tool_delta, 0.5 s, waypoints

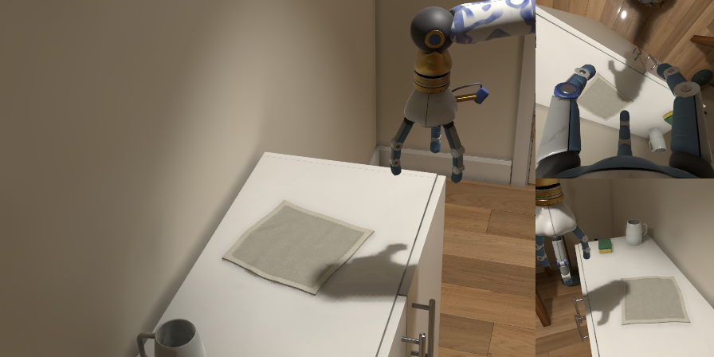R 219 888 1322, 0 100 0, -33 0 -94, 100, tips 0 -55 153, 51 30 152, -52 30 152. Camera 1919, -4 57 82, 100 8 0

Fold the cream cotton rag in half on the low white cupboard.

R500500500500500500435t500548492i467481497m514492497
